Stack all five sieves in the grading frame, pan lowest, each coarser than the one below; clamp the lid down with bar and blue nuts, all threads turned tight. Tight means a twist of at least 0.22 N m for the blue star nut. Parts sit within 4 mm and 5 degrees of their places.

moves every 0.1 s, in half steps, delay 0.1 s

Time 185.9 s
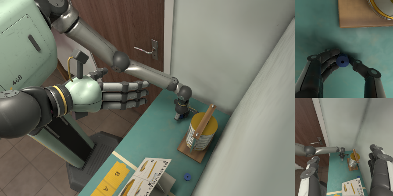C555 R477587324561545565576488437126t500425645i523574647m500574647r477574647e397591224 L536743386502600499435501424029t500520644i523483645m500474647r477482645e456648409

Lt500486495i500503500m500519495r500506499
Lt500487496i500501500m500518495
Lt500488497i500499501m500516496r500505499
Lt500490497i500498501m500513497r500503499
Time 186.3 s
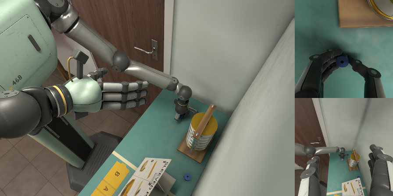C555 R477587324561545565576488437126t500425645i523574647m500574647r477574647e397591224 L536743386502600499435501424029t500520644i523487644m500474647r477482645e456648409

L497496501t500491497i500497501m500512497r500502499
L497492501t500493498i500497501m500511498r500501500
L498476499t500495499i500497501m500510498
L500456500r500501500
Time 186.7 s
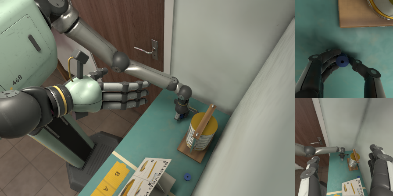C555 R477587324561545565576488437126t500425645i523574647m500574647r477574647e397591224 L536742386502600499435501424030t500521644i523484645m500474648r477481646e456648409

L503430499501504498500t500496499i500498501
L509408496501512498500t500496499i500498500m500509498r500500499e496504500
L517394491500518500500t500497499i500498500r500499500e509492491
L522394489500524500500i500498500m500508498
